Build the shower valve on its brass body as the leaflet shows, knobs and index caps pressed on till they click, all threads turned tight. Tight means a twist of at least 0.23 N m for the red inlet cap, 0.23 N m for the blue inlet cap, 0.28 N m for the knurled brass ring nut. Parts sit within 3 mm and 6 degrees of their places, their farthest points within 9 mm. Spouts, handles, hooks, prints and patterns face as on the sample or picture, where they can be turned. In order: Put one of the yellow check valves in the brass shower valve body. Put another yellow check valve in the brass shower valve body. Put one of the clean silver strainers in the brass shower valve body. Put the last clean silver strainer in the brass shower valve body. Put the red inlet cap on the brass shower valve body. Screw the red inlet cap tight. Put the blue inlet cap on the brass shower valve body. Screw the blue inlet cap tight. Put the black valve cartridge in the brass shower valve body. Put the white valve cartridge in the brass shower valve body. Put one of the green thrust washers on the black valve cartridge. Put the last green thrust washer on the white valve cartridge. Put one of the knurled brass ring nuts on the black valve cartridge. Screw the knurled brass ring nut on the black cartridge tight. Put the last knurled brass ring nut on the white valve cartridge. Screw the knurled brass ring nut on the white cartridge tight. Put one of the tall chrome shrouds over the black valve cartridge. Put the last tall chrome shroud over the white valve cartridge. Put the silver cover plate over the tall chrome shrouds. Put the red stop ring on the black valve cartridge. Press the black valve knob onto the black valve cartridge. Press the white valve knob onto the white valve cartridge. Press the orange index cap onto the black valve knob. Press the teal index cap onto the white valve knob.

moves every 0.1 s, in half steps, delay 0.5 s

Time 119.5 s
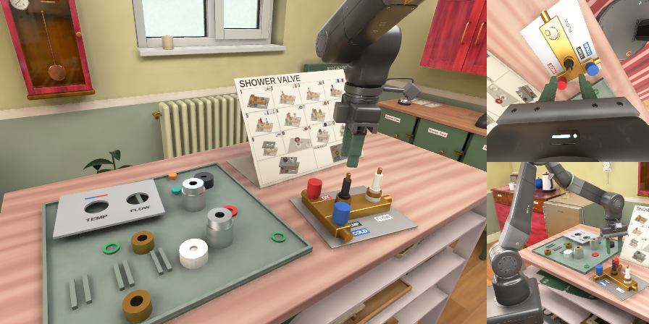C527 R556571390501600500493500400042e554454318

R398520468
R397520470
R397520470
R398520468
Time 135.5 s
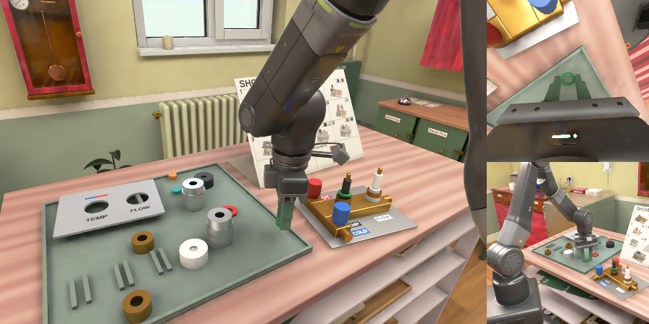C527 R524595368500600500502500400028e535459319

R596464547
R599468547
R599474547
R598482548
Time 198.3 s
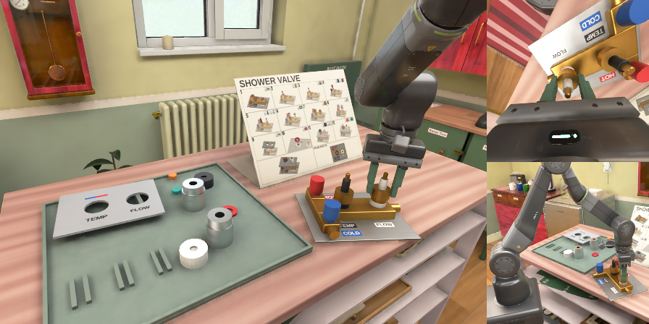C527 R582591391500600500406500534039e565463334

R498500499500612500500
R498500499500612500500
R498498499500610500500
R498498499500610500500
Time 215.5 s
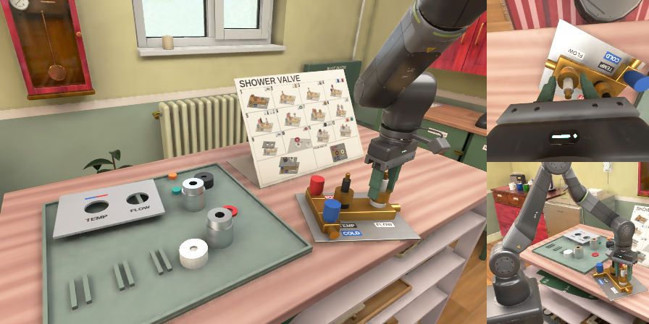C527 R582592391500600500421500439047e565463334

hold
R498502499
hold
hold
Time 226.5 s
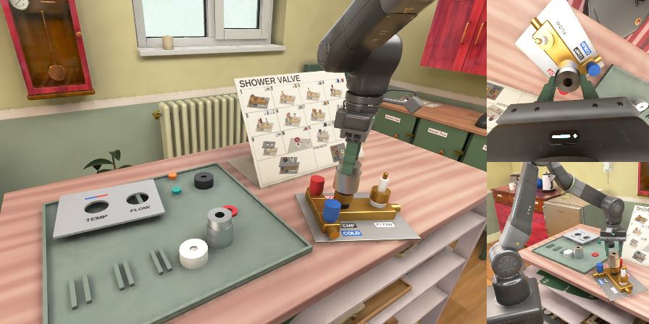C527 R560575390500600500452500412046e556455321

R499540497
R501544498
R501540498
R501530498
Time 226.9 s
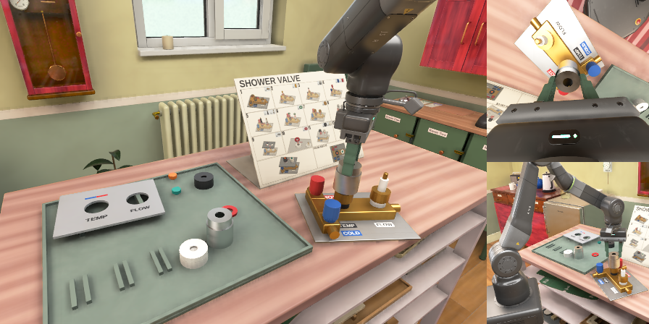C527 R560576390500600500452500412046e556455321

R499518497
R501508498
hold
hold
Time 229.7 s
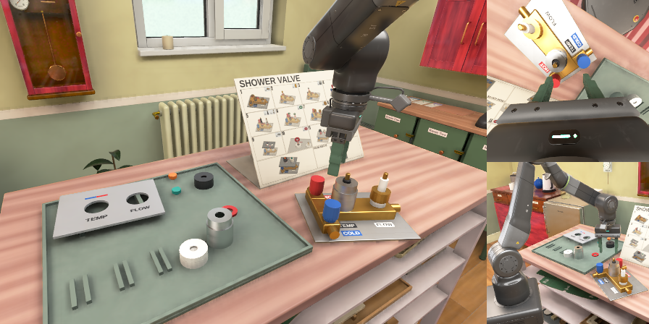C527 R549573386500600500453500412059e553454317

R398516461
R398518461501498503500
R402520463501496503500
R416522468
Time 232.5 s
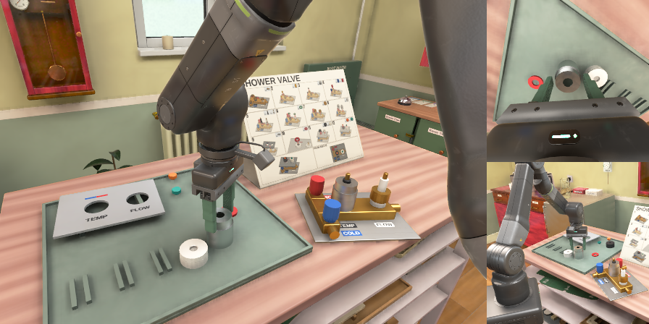C527 R492592365500600500458500409059e521462315

hold
hold
R503502499500500500492
hold
hold
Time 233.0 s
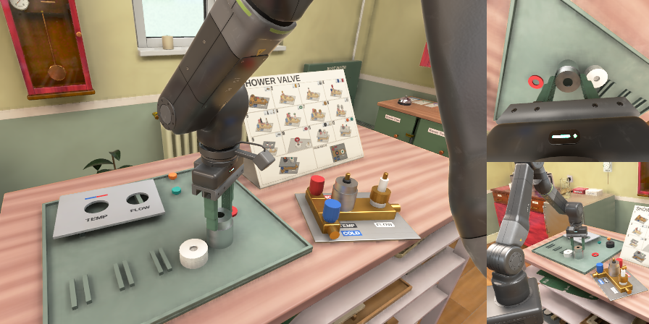C527 R492592365500600500458500409046e521462314

hold
R506480499
R513456502
R533442508
R557440516
R579446522
R592452525
R598460527
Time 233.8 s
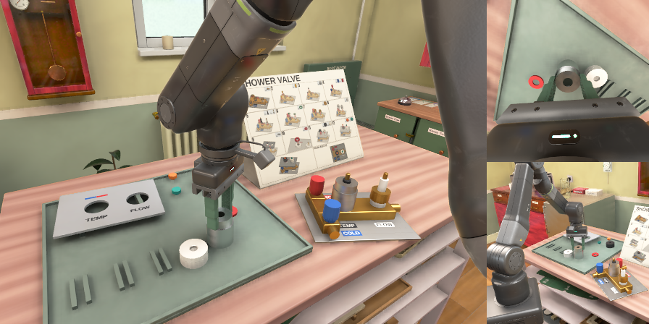C527 R492592365500600500458500409046e522461314

R599466528
R602468527
R601468529
R601468529
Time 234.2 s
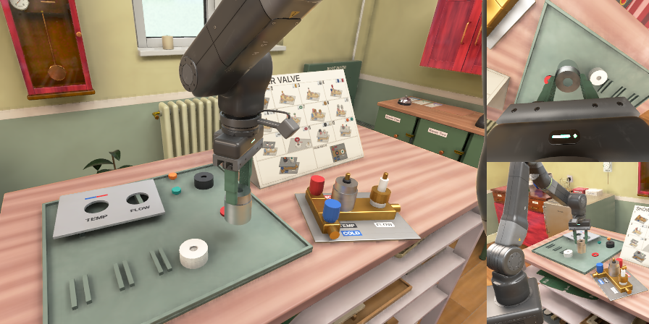C527 R503578368499600500458500409046e532455309

R601470529
R602470527
R602468527
R601468529501502498500
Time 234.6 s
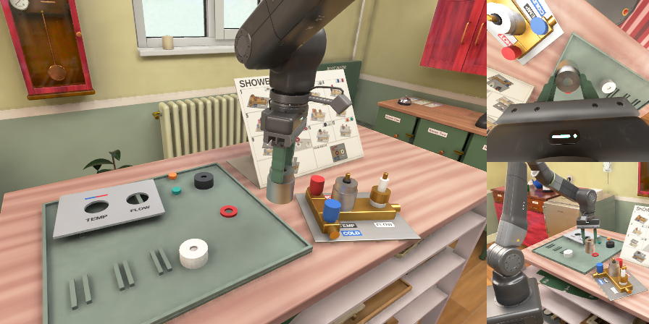C527 R521571374499600500458500409046e544451307

R601472529
R601480529
R599494528
R587524524
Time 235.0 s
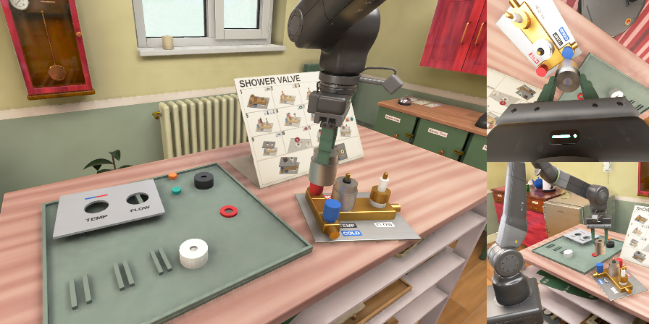C527 R546563381499600500458499409046e553450307

R567556518
R537572510
R511570502
R499554497
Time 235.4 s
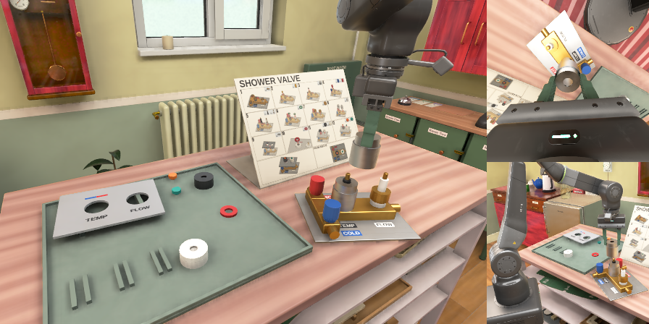C527 R567557387500600500457500410046e560450309

R498538496
R499518497
R499506497
hold
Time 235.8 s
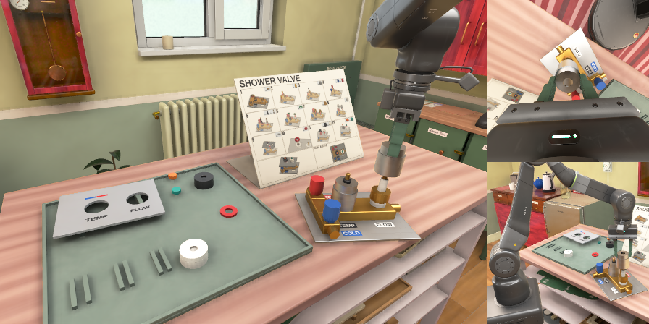C527 R582564391500600500457500410046e565454318

hold
hold
hold
R498502499
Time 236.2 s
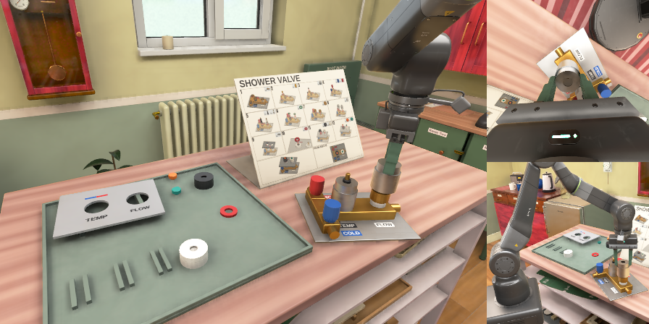C527 R582575391500600500457500410046e565456323

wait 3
R499504497
R498510499
R498526499
R499540497
R501544498
R501540498
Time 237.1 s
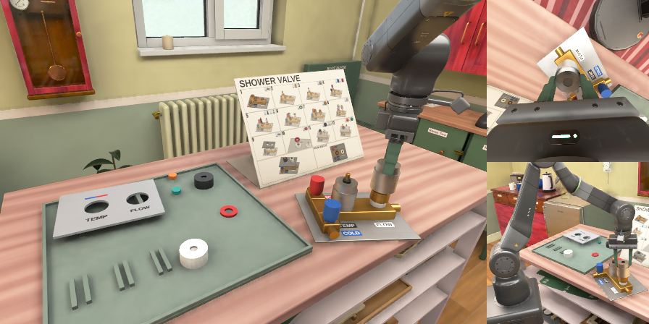C527 R582575391500600500457500410046e565456323

R499530497
R499518497
R499508497
hold
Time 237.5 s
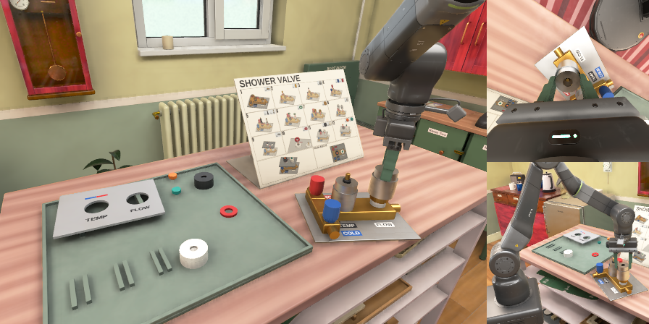C527 R581579391500600500457500410046e565458326

hold
R501502498
hold
hold
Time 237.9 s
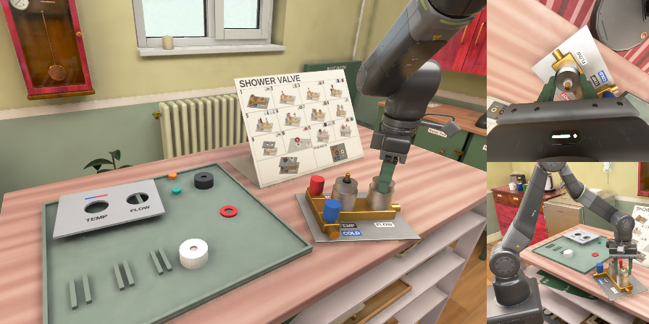C527 R582586391500600500457500410046e565460330

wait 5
R499500497500500500510
R499500497500500500509
hold
R500502500
hold
hold
R499496497
R499480497
R497462498500496500500
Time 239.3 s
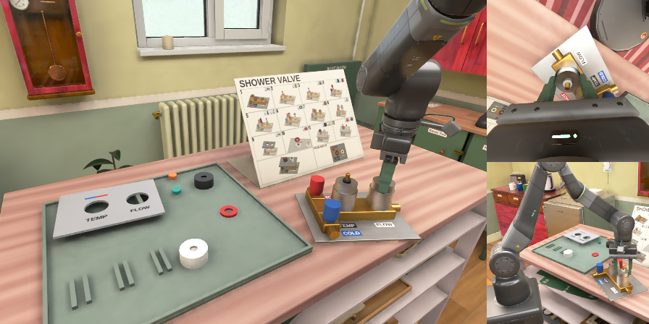C527 R582586391500600500457500410054e565460330

R491446496500482500500
R478440497500468500500
R449458497500462500500
R420482497500460500495
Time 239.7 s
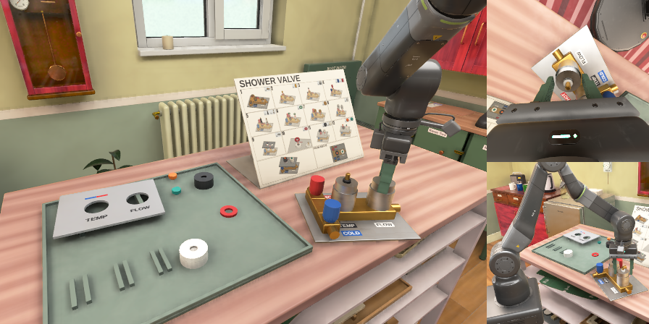C527 R582586391500600500457500410055e565460330

R407500496500460500500
R405508494500460500500
R407512496500460500500
R407514496499460502500
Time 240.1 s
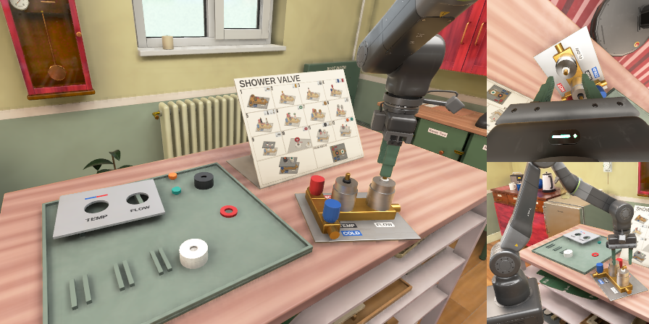C527 R578574391500600500472500404055e564456323

R408514497501462503500
R408514497502462501500
R408514494500460500500
R408514494499460502500
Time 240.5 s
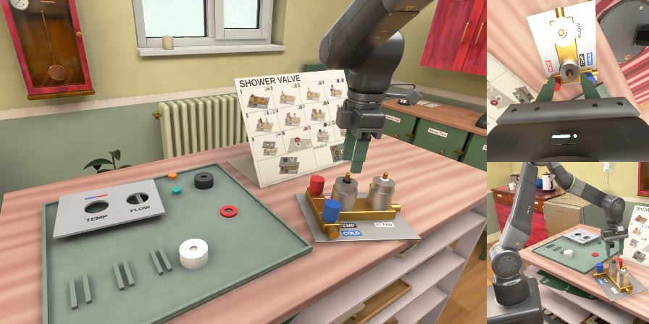C527 R561574391501600500498500400050e556455321

R408512497499460502500
R408512497500462500500
R408512494502462501500
R408514494501460503500
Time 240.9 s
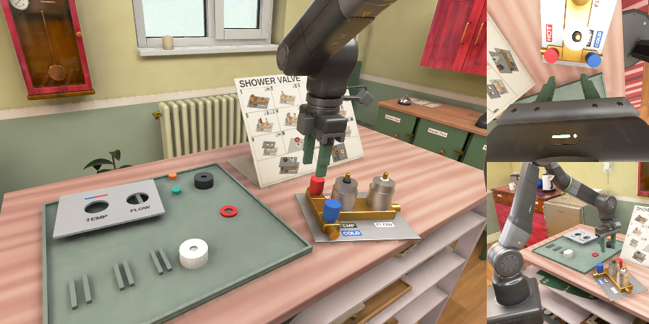C527 R538577390500600500531500405050e547457321

R410514495499460502500
R410514498500462500500
R408512497502462501500
R410512495501460503500
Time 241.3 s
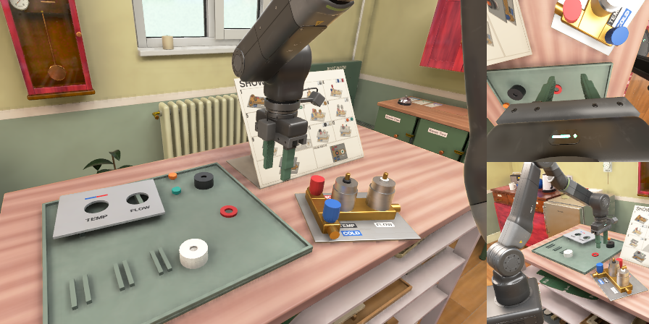C527 R518579390501600500557499418050e538460323

R410512495499460502500
R410514495500460500500
R410514495500460500500
R410512495502462501500
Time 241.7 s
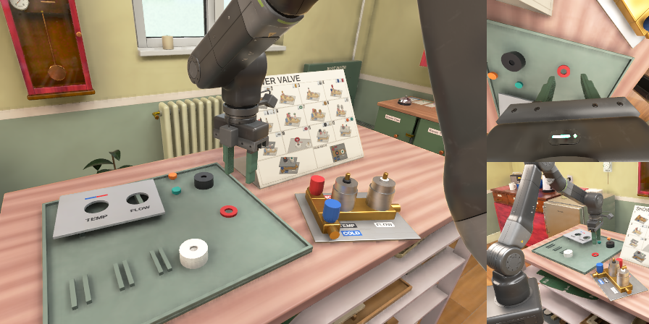C527 R498582389501600500578500438050e527464324

R410512495501462503500
R410512495499460502500
R410514498500460500500
R408514497502460501500
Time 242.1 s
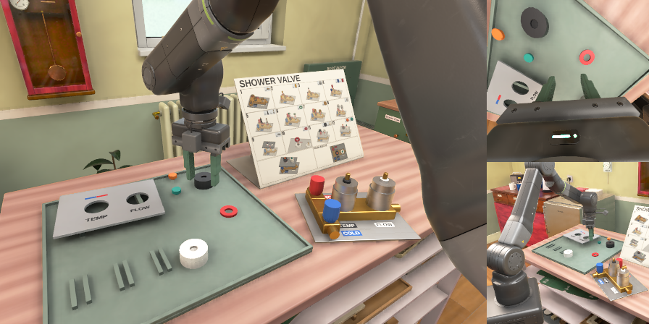C527 R478585389501600500593499464050e517470325

R410516495501462503500
R414518496499462502500
R427520497500460500500
R445522497500462500500
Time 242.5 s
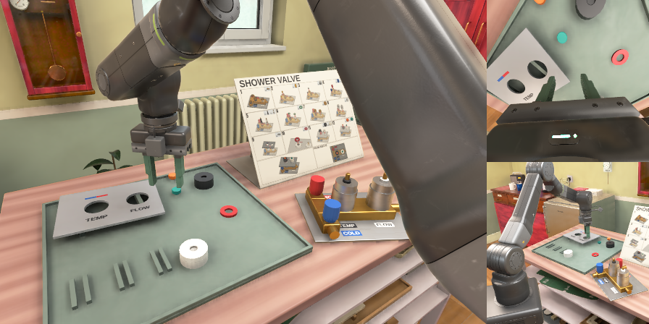C527 R458587388500600499600500493050e506478325

R466522497502470501500
R482520498502480501500
R494512498499490502500
R501506498499496502500
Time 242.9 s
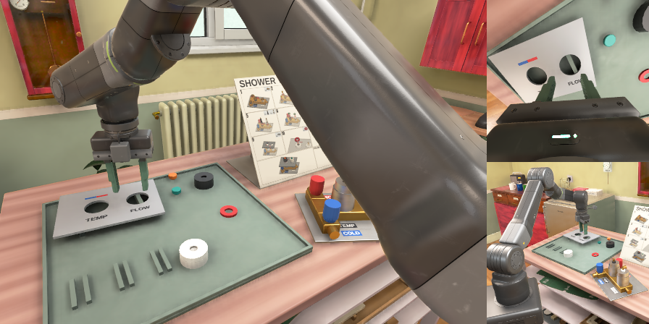C527 R439591388500600499598500522050e495489326

R503500499
hold
R501502498
R502510497
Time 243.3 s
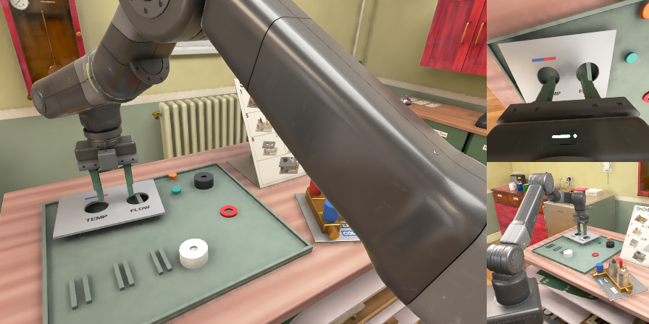C527 R432595387500600500591500541050e489496326

R504518498
R503520499
R503516499
R501508498
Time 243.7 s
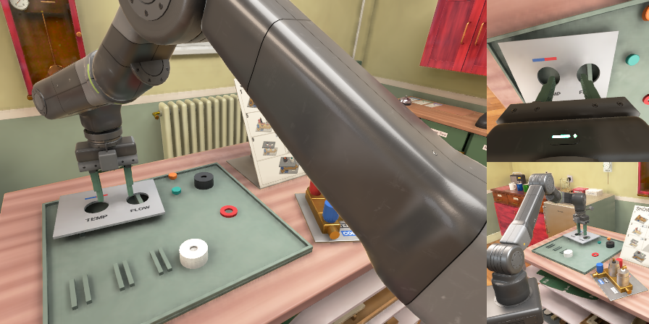C527 R432595388500600499591500542050e489496327

hold
R501500498501500498460
R501500498501500498460
R501500498500500500460
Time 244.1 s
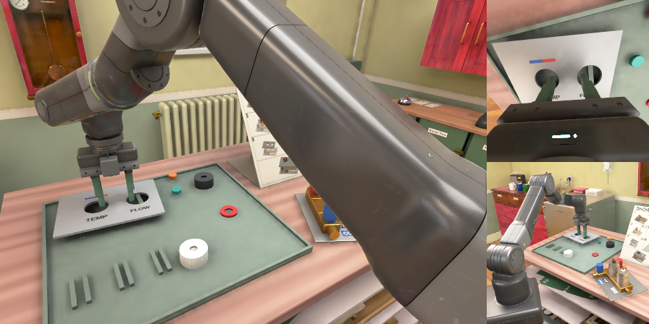C527 R432598387500600499591500541050e488498327

R503500499499500502460
R503500499502500501490
R503500499500500500490
R502500497499500502490
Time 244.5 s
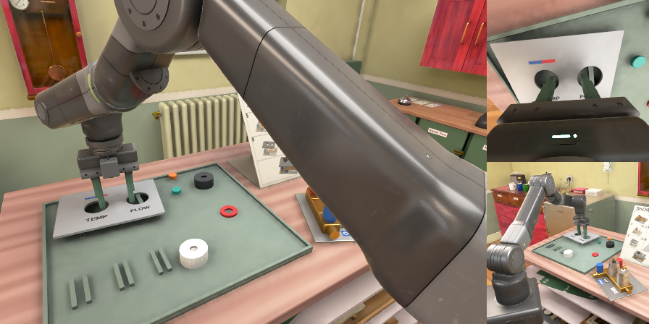C527 R432599388500600500591500542050e488498327

hold
R501500498
hold
hold
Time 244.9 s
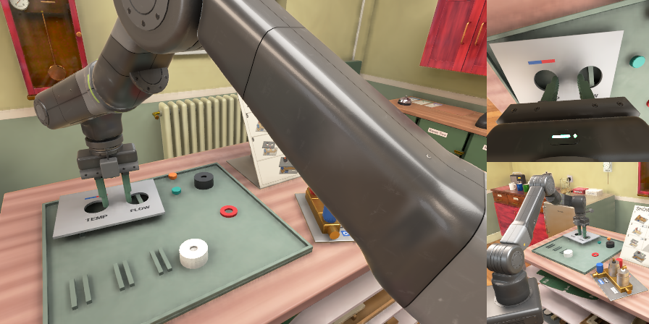C527 R432599388500600500591500542037e488498327

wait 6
R504500498
hold
hold
R501496498
R506478499
R514456497
R539442499502504501500
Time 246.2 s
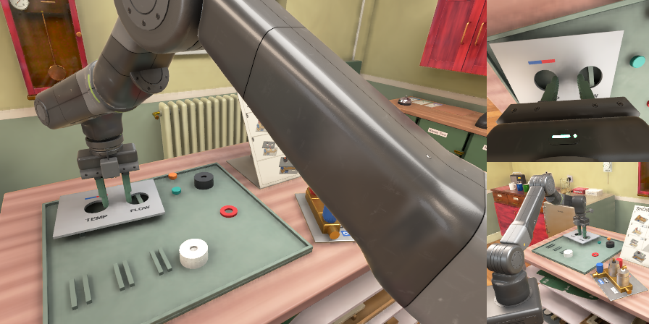C527 R432599388500600500591500542037e488498327

R565442500500506500500
R588450501500508500500
R600462502500508500500
R605474501500508500500
R608478500500508500500
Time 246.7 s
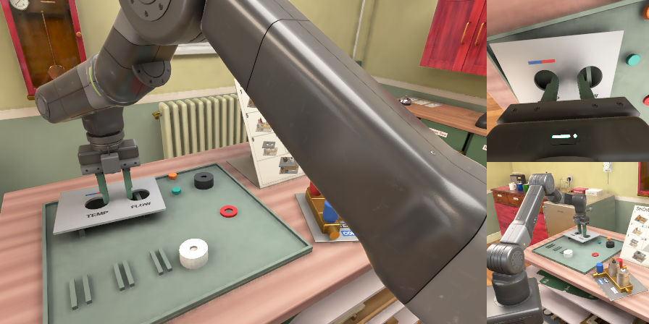C527 R434595388500600500591500541037e490495326

R608480500500508500500
R610480501500508500500
R610482501500508500500
R608482500500508500500
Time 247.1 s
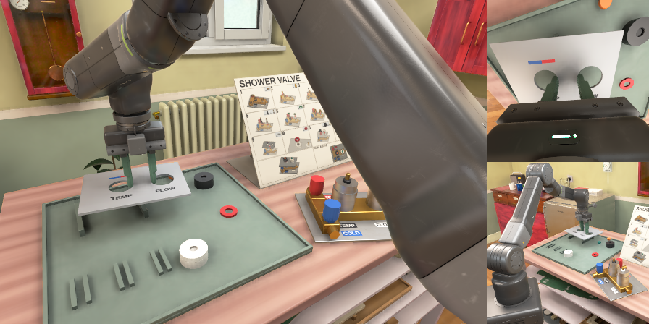C527 R448586388500600500593500537037e501481325

R608482500500508500500
R608482500500508500500
R608482500500508500500
R608482500498508499500
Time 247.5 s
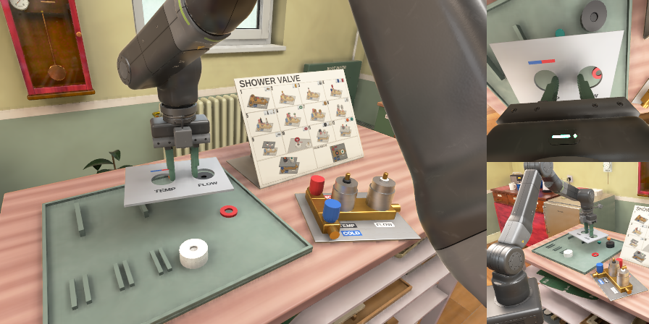C527 R474582388500600500595500531037e514471323

R607482502500508500500
R609482503500508500500
R610482501500508500500
R608480500500508500500
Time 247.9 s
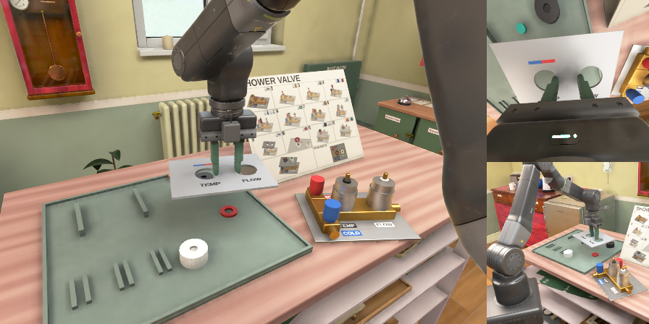C527 R497578389500600500597500525037e527463322

R607480502500508500500
R608482500500508500500
R609484503500508500500
R610486501501508498500
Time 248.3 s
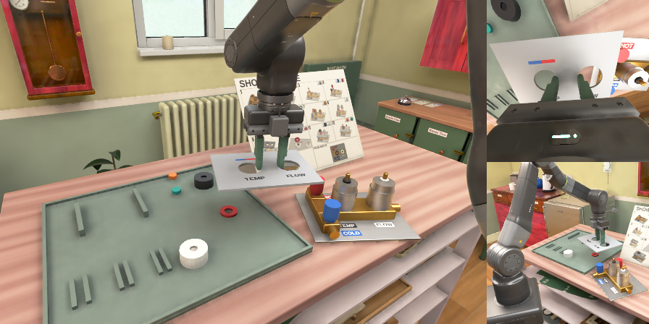C527 R520575389500600500598500520037e539458320

R607496502501508498500
R601508500500508500500
R574530501500506500500
R542546502
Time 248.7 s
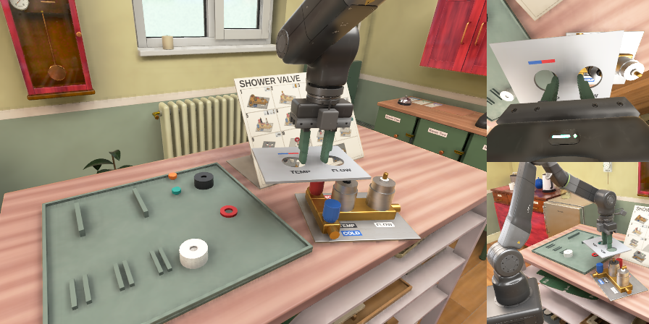C527 R540571390499600500599501515037e549455318

R516546501
R504532498
R499516497
hold
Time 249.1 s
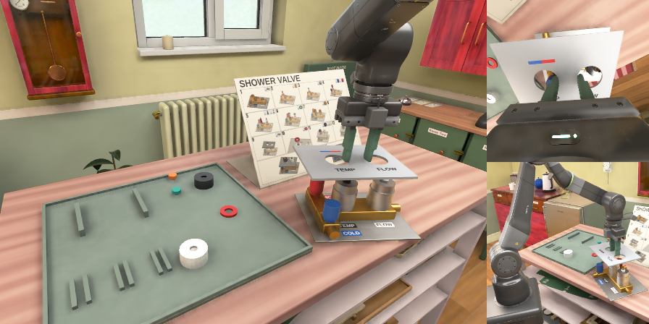C527 R563570390500600500600500509037e558454318

hold
hold
hold
hold
